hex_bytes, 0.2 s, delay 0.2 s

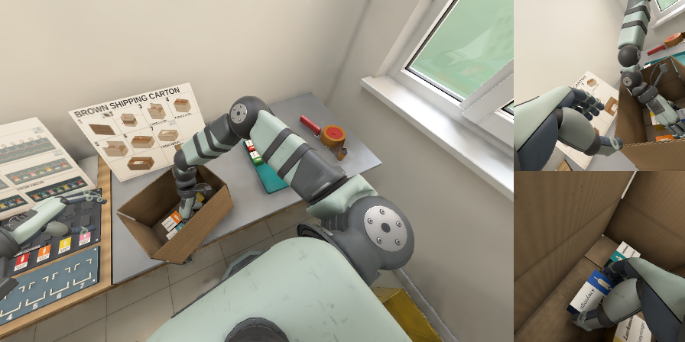R -203 632 186, 41 91 -7, -61 21 -76, 60, tips 14 2 105, 17 74 106, 3 74 105, -11 74 102. L -374 392 122, 31 91 28, -16 34 -93, 48, tips 12 -9 105, 17 -69 105, 4 -69 105, -10 -71 102. Base. Head -32 58. Camera 662, 0 85 52, 100 0 0

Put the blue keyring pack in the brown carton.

8008008008008008002277FF7C77FF80584180080084B80180283B80080080080080080080065E800800800800800800800800800800800800800800800800800
